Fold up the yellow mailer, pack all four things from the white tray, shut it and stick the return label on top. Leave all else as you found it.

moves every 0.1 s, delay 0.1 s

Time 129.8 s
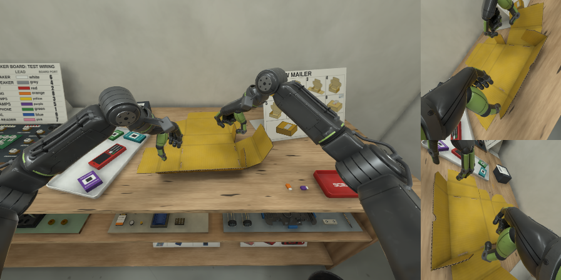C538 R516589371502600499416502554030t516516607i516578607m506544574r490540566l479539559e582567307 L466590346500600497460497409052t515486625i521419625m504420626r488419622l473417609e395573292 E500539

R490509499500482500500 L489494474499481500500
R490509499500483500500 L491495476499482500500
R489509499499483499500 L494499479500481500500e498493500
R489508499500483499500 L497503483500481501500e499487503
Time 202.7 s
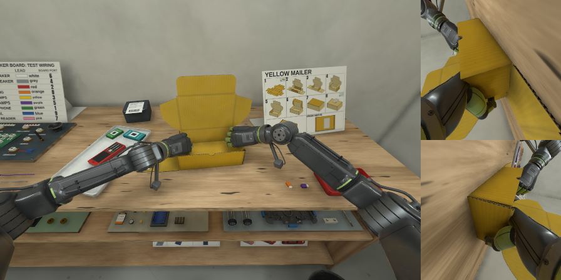C538 R526609385491558581402510482022t515533624i521573625m504566625r487557622l472558610e597589293 L469608377483546587402500481000t517463606i519449608m507455563r490457556l478458551e393582288 E500539

R500516501t503527489i499485497m501491497
Rt505537481i499480494m501489496 L498508501
R501514500
Rt505535481i500489496m500493497r500494498l500498500
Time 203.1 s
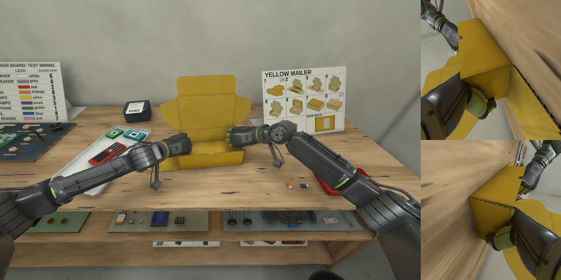C538 R526609385494559580402512484007t515538623i520561622m505559623r488565622l472566610e596588294 L469608378483546587402500481000t517463606i519449608m507455563r490457556l478458551e393583288 E500539

Rt505534482m500493498r500494498 Lt504479484
R499514500503496500500
R500511500r500498499
R500508500r500498500
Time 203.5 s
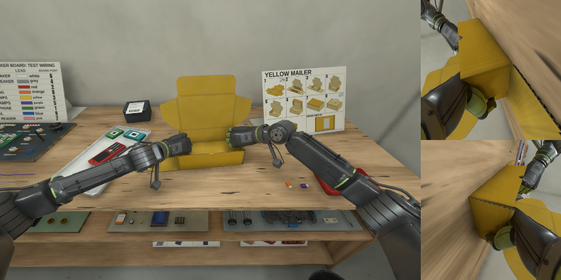C538 R526609385495559580402513484006t514538623i521561623m504558623r488559620l472564610e596588294 L469608378483546587402500481000t517463606i519449608m507455563r490457556l478458551e393583288 E500539

R500504500
R500501500
R500500500r500501501
Rr500502501
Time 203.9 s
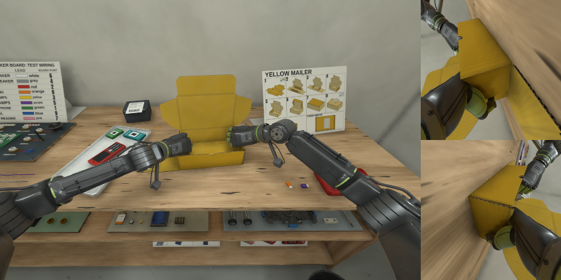C538 R527609385495559580402513484004t515540623i521559622m504558624r488557620l472564610e597587294 L469607377483546587402500481000t517463606i519449608m507455563r490457556l478458551e393582288 E500539

Rr500503501
L497507501
Rr500501500
Rr500498499
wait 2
R499500499
hold
R498499499503497501500
R498499500503497500500
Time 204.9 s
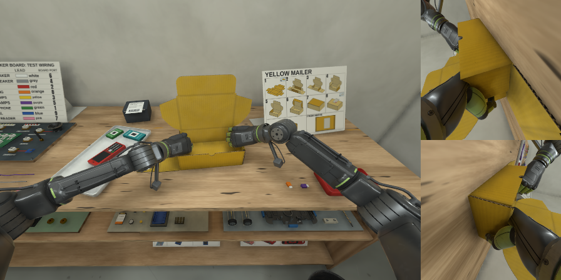C538 R527609385495559580402514484004t516540623i521560622m504558624r488558620l472564610e597587294 L469607377483546587402500481000t517463606i519449608m507455563r490457556l478458551e393582287 E500539

R498499500503497500500m500493497
R498499499503497500500t503533482i499488496m500491496r500498500l500499500
R499500499503497500500m500490496l500497500
hold
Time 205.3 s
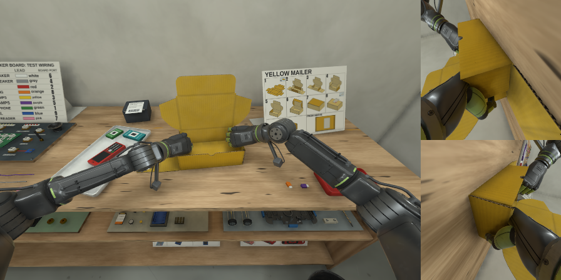C538 R527609385496559581403516484004t516540623i521560623m504558624r488557620l472563610e596587294 L469607377483546587402500481000t517463606i519449608m507455563r490457556l478458551e393582287 E500539

R499500499r500498499
Rt503534481
hold
Rr500499500
R499501499t502531483i500490496m501492496
R499504499502498502500t500524489i500494498m501494497r500500501
R500509499502498503500t499519492i500497499m501495498
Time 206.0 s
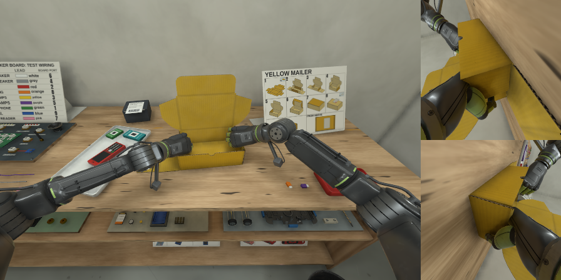C538 R527609385496559581403516483004t516540623i520560623m504557624r488556620l472561610e596587294 L469607377483546587402500481000t517463606i519449608m507455563r490457556l478458551e393582287 E500539

R500514499t499516494i500499500m500496499r500501501
R500518499t499514494i500500501m500497499r500502500 Lt504479485i505520484
R501522499t502513496i500501501m500499500
R501525500t502512496i500502501r500501500 L498508501
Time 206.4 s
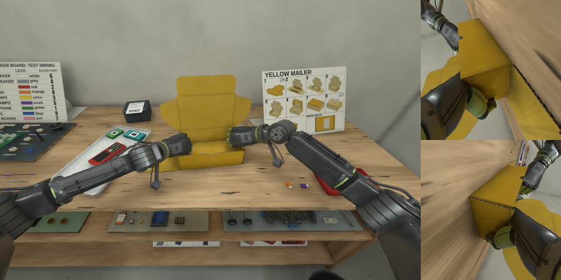C538 R527609385495559581402514484006t514538624i520560624m504557624r488557621l472561610e596588295 L469608378483546587402500481000t517463606i519449608m507455563r490457556l478458551e393583288 E500539

R501527500t502511496
R501529500t502511496
R501530500t503511497i500501500
R502530500t503511497m500499500
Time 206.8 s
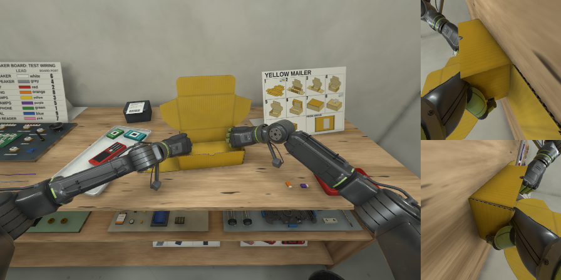C538 R526610386495560580402513484008t513537624i520562624m505558624r488558621l472561610e596588296 L469608378483546587402500481000t517463606i519449608m507455563r490457556l478458551e393583289 E500539

R502530500t503511497i500501500 L499509503
R502530501
Rt503511497 L498509503
hold
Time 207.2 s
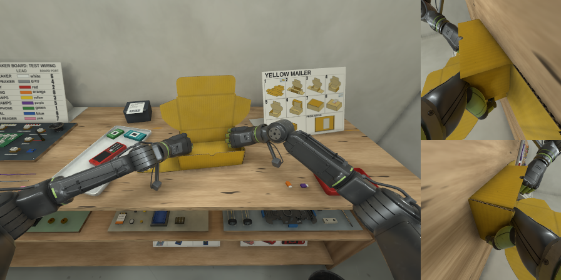C538 R526610386495562579402513484009t512536624i520563624m505557625r488558621l472561610e595588296 L469608378483546587402500481000t517463606i519449608m507455563r490457556l478458551e393583289 E500539

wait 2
R503524500t502506499
R503519500507497501500t500501500
R502515501507497502500t500498500i500502500m500502500r500502500l500502500
R503510501506497503500i500499500
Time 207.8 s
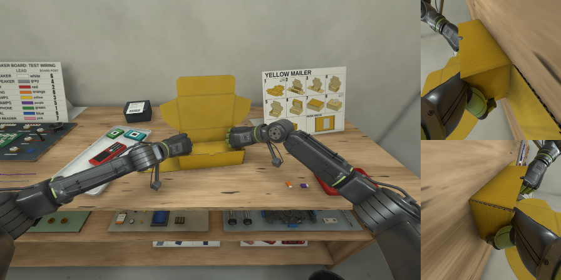C538 R526610385495562578402513484010t512535625i520563624m505557625r488558621l472561610e595588296 L469608378483546587402500481000t517463606i519449608m507455563r490457556l478458551e393583289 E500539

R503505501i500496500r500502500l500502500
R503501501505498502500i500495500m500501500
R503500502501499503500 L497508503
R502500502496501503500
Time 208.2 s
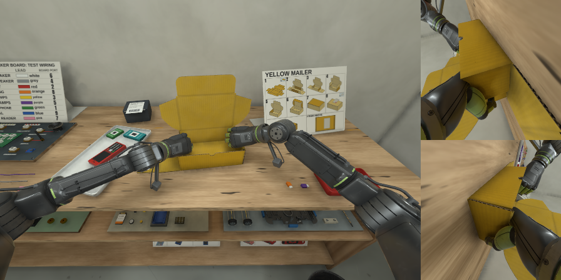C538 R526609384493561579402512483011t512533625i520559624m504559625r488560621l472563610e596588295 L469607377483546587402500481000t517463606i519449608m507455563r490457556l478458551e393583288 E500539

R502502502490502502500 L497508502
R501505502486503501500
R499506503483503499500i500498499
R499506503484501498500 L497507502
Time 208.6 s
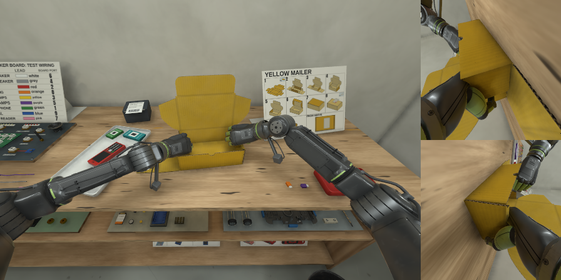C538 R526611385494572570401507485011t512533625i521560624m504560625r488560621l472563610e593586297 L469607377483546587402500481000t517463606i519449608m507455563r490457556l478458551e393583287 E500539

R500503502490501499500i500498499
hold
Ri500498500
hold
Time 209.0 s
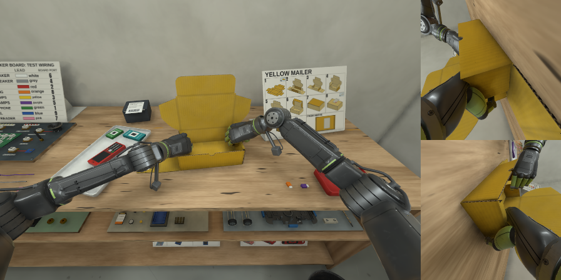C538 R526613385497582557401506485011t512533625i521559624m504560625r488560621l472563610e588583301 L469607377483546587402500481000t517463606i519449608m507455563r490457556l478458551e393582287 E500539

Rt503506500i500504502m500496501r500496500l500494500
R500500500
Rt502506500i500504501m500498500r500496500l500493499
Rt501507498i500496499m500497499l500497499
Rt503522491i500487496m500493497
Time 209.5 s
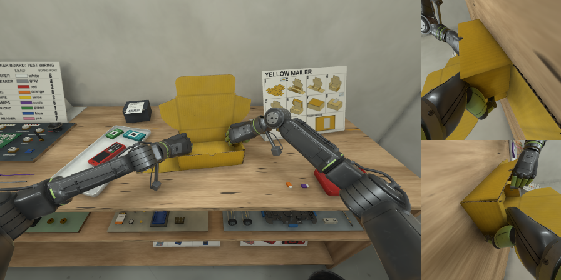C538 R526613385497582558401507485009t514537625i521563626m504558626r488557622l472557610e588583301 L469607377483546587402500481000t517463606i519449608m507455563r490457556l478458551e393582287 E500539

Rt505534482i499480493m500489495r501495498
Rt506537478i499482492m500487493r501494498l501498500
Rt506537479i499481492m501486493
hold
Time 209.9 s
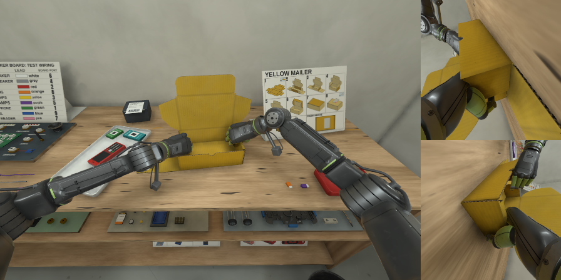C538 R526613385497582558401507485003t514540624i519558625m503558625r488557622l472556609e588583301 L469607377483546587402500481000t517463606i519449608m507455563r490457556l478458551e393582287 E500539

Rt506537479m501487494l501497499
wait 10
Rt505537479r500494497l500498500
hold
hold
R500501499504500500500e507500497
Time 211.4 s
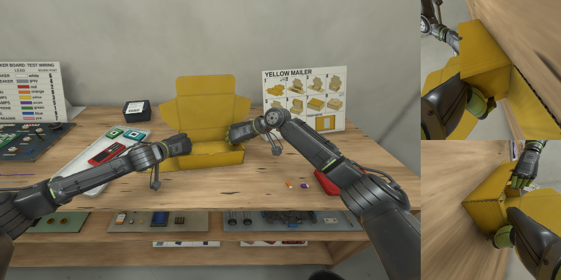C538 R526613385497582557401507485003t514539624i518557624m504557625r487556621l472555609e588583301 L469607377483546587402500481000t517463606i519449608m507455563r490457556l478458551e393582287 E500539

R500502498508499499500 Lt503479486i505520483
R501504497509499499500t505537479r501495498l501499499
R500506498509500499500
R501509498508500499500
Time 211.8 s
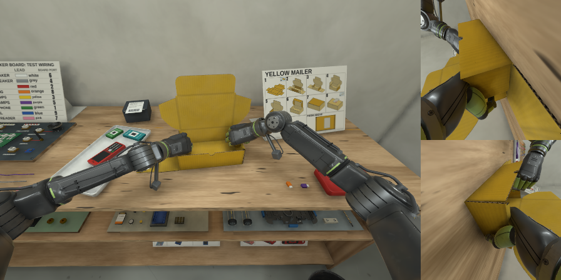C538 R526613384497576565402509484003t514539624i518558624m504557626r487556621l472554609e591583299 L469607377483546587402500481000t517463606i519449608m507455563r490457556l478458551e393582287 E500539

R501512498507499499500
R501515498507498499500
R501518498507498499500t506538478m501489494r501496499l501499500
R502520498
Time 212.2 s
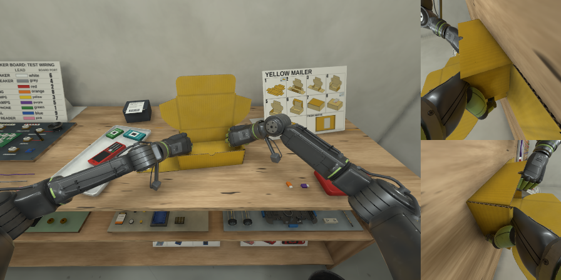C538 R526613385500573569402513486003t514539624i518557624m504556626r487555621l472554609e593584298 L469607377483546587402500481000t517463606i519449608m507455563r490457556l478458551e393582288 E500539

R502521498
hold
L498508502
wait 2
R502523500t505533483i502486494m500491495l500501500
R502525501t504529486i502488495m500492496r500497499
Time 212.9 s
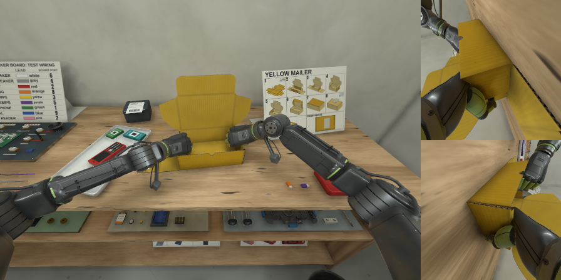C538 R526613385501572569402514487003t514538624i518557624m504556625r488555621l473553609e593584299 L469607377483546587402500481000t517463606i519449608m507455563r490457556l478458551e393582288 E500539

R503526501505497500500t504526489i502490496m500493497r500498499
R503527502t503524490i500492497m501494497 L499508502
R503529502t503522491i500493497
Rt503521492i500493498m501495498r500499500
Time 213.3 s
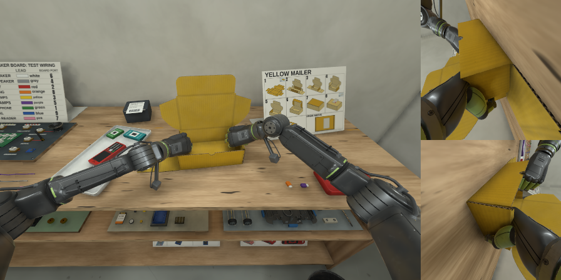C538 R526613386500572570402514486004t515537625i521556624m504556625r488554621l473554609e592584300 L469607378483546587402500481000t517463606i519449608m507455563r490457556l478458551e393582289 E500539

R503530502t503520492i500494498m500496498 L499509502
Rt502520493
Rt502519493i500495498
hold
R504529502
hold
Rt503522492i499494498
R503526502t504529487i499490496m501494497r500498499
R503523501t504530487i499489496
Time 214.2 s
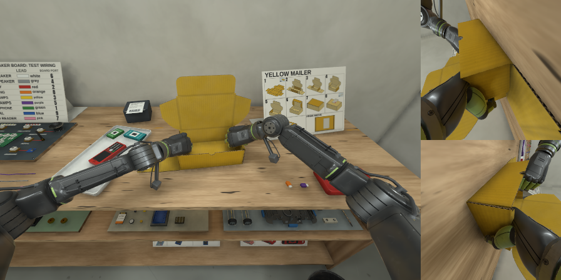C538 R526613386501572570402514486004t514537625i520556624m504555625r488554621l473554609e592584300 L469607378483546587402500481000t517463606i519449608m507455563r490457556l478458551e393582289 E500539

R503522501
hold
hold
L500501502500500500500t501489494i502511492
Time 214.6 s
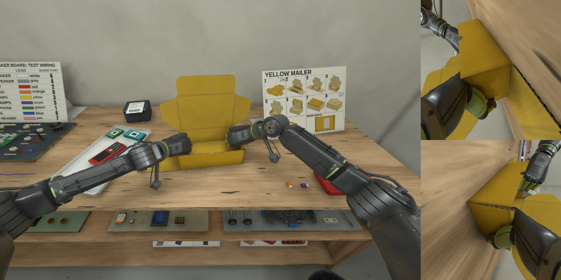C538 R526613386501572570402514486004t514537625i520556624m505555625r487554621l473554609e592584299 L469607378483546587402500481000t517463606i519449608m507455563r490457556l478458551e393582289 E500539

Lt500500499i500501500
Lt500502500i500498501
Lt500505500i499496501
Lt500510500i498486500m500501503r500501502l500501501
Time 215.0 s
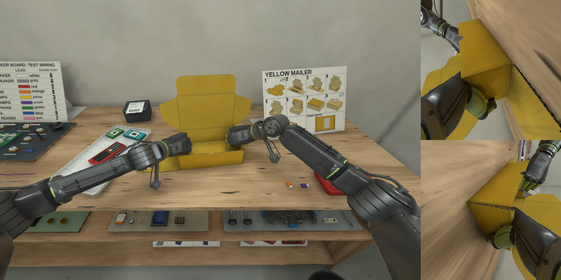C538 R526613385501572570402514486004t514537625i520556624m505555625r487554621l473554609e592584299 L469607377483547587402500481000t517465606i519448609m507455563r490457556l478458551e393582288 E500539

Lt500512501i498486499m500501506r500502504l501503503
Lt500511502i499490499r500501503l500501504
Lt500507500m500500506r500501507l500501503
L501499502t500503499i500500499m500500506r500501505l500499504
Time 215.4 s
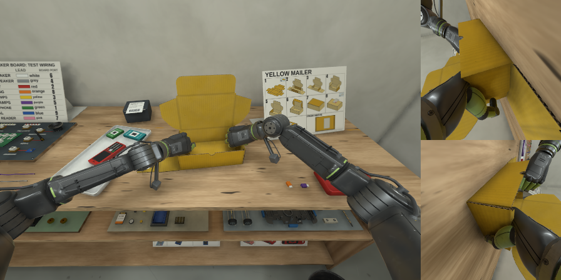C538 R526613385501572570402514486004t514537625i520556624m505555625r487554621l473554609e592584299 L469607378483546587402500481017t517478608i518434608m507457568r490459560l478460554e393582288 E500539

L500494501501500501500t500500499i500501500r500501505l501501505
L500486500t500498499
L501477498t500495500
L502470496500500499500t500493499r500500501
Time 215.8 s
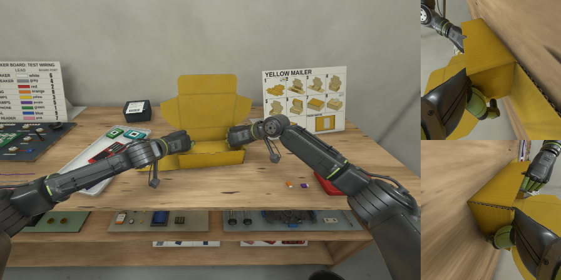C538 R526613385500572570402514486004t515537625i520556624m505555625r487553621l473554609e592584299 L469601377482545587402499481016t517477606i518435608m507457574r490460565l479461559e392579289 E500539

L504464494498500498500
L506469495494499496500t500496500
L509483498489497493500
L511495501486496491500
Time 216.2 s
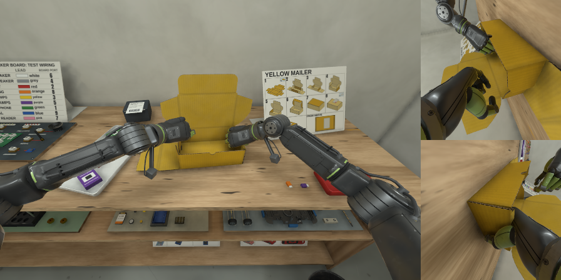C538 R526613385500572570402514486004t515537625i520556624m505555625r487553621l473554609e592585299 L470589374484551584402503479010t517471606i518435608m507457574r490460566l479461559e391573290 E500539

L511499502486496490500
L510498502486496489500
L511498502485496489500
L511499502485496489500
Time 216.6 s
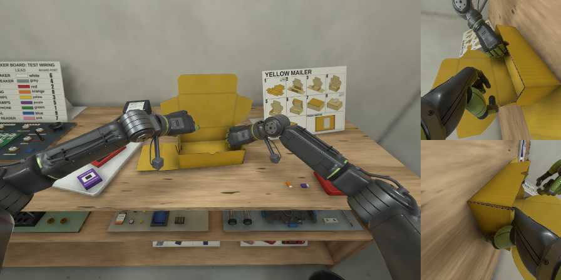C538 R526613385500572570402513486004t515537625i520556624m505555625r487553621l473554609e592585299 L475589373489570570405514471010t517471606i518435608m507457574r490460566l479461559e395571294 E500539

L511498502485496489500
L510498502485496490500
L511499502485496490500
L510499503486496489500
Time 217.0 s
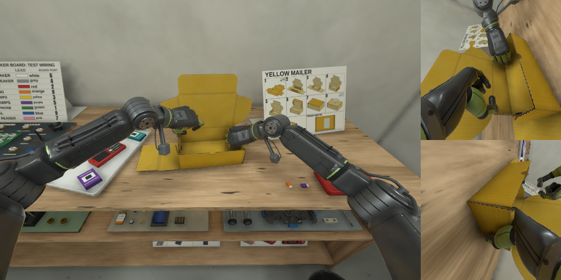C538 R526613385500572570402513486004t515537625i520556624m505555625r487553621l473554609e592584299 L480589373498586552410521462010t517471606i518435608m507457574r490460566l479461559e399570297 E500539

L510498503486496489500
L510500502485496490500e509499506
L511500502485496489500e509499506
L508500502489497492500e506499504
